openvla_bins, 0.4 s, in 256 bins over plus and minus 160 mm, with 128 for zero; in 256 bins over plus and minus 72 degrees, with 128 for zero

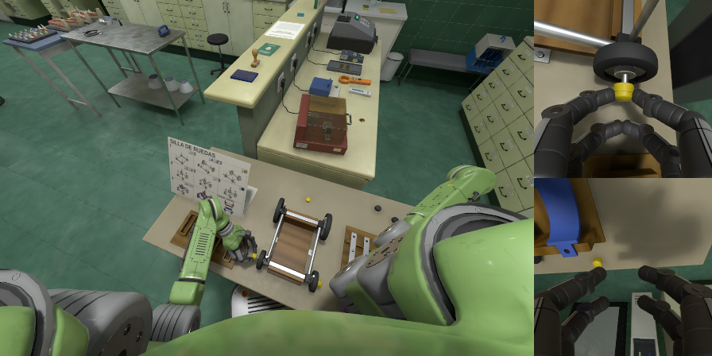R 667 188 662, 34 73 60, 48 -68 55, 32, tips 18 -25 146, 18 24 147, -18 24 147, -18 -24 147. L -70 303 703, 48 77 43, -33 61 -72, 15, tips 18 15 146, 18 -15 146, -18 -6 142, -18 5 142. Base. Head -8 56. Camera 791, 0 -56 -83

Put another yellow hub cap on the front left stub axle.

128 128 128 128 128 128 66 128 128 128 128 128 128 128 128 128 128 128 128 128 129 129 128 128 128 0 128 128 128 128 128 128 128 128 128 128 128 128 128 128 128 128 128
